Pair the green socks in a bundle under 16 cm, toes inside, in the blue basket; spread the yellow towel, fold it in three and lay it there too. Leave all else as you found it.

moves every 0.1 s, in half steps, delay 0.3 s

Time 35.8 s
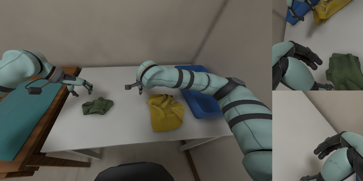C550 R507592331500600500488500599047t513510605i517569605m503569606e584560301 L432587317497600499410496456041t513488605i518434606m503434605e371557248 E494537

L409494486500472498500
R502496498 L433494489500480500500
L460496494500488500500
L484496497500494500500
hold
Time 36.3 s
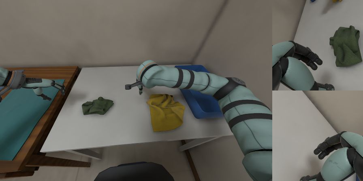C550 R507592331500600500488500599047t513510605i517569605m503569606e584560301 L405585313500600500426500433041t513488605i518434606m503434605e366546229 E494537

hold
hold
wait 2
L500498496
hold
hold
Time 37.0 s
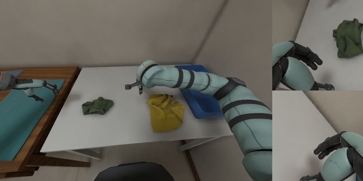C550 R507592331500600500488500599047t513510605i517569605m503569606e584560301 L401585312501600500429500430041t513488605i518434606m503434605e366545227 E494537

R480496495t500498500i500501500m500502500 L502496496
R454496492
R425496490
R403498487502498502500e407504522
R393496485e397506517
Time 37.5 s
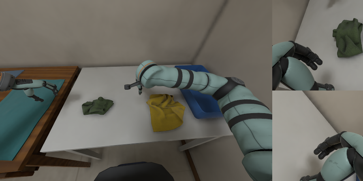C550 R505592331500600500488500599047t513509605i517569605m503569606e582560301 L401586312501600499429500430041t513488605i518434606m503434605e365545227 E494537

R391496485502498502500
R393496485504498502500
R393496483504498502500
R393496483
R395500485502498502500
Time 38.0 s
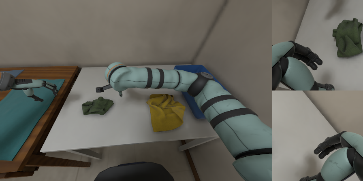C550 R476592326500600501487499599050t513508605i517570605m503571605e551558305 L401585312501600499429500430041t513488605i518434606m503434605e366545227 E494537

R407512488504496502500
R423526490
R439542491
R451552490e453518472
R466546492e465502480
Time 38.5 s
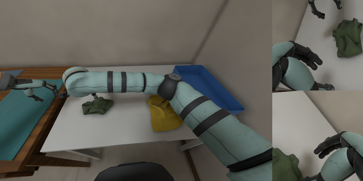C550 R450593323501600502486498599050t513508605i517570605m503571605e529557300 L401585312501600499429500430041t513488605i518434606m503434605e366545227 E494537

R478532495e475492487
R490514498e488494493
hold
hold
R504498498
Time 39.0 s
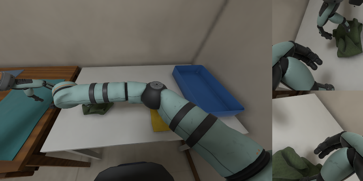C550 R438605320500600503485497599050t513508605i517570605m503571605e517558293 L401585312501600499429500430041t513488605i518434606m503434605e366545227 E494537

hold
hold
R502504498
R502512498502498502500e498498498
R502522498e496492498
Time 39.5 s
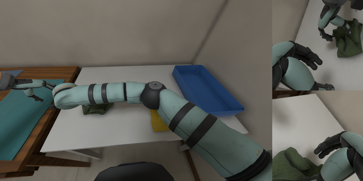C550 R437606320500600503485497599050t513508605i517570605m503571605e517558293 L401585312501600499429500430041t513488605i518434606m503434605e366545227 E494537

R504528498e492492498
R504522498e492496496
R502512498t500503500i500497500m500497500e492496496
R502504498t500505500i500495500m500495500e492492496
Rm500495500e492492498
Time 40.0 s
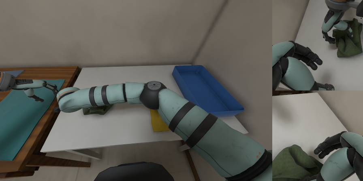C550 R437612321499600504484496599050t513508605i517570605m503571605e516557293 L401586312501600499429500430041t513488605i518434606m503434605e366545227 E494537

Rt500505500i500495500m500495500
Rt500504500i500495500m500495500
Rt500504500i500495500m500494500
Rt500504500i500495500m500494500
Rt500504500i500495500m500494500
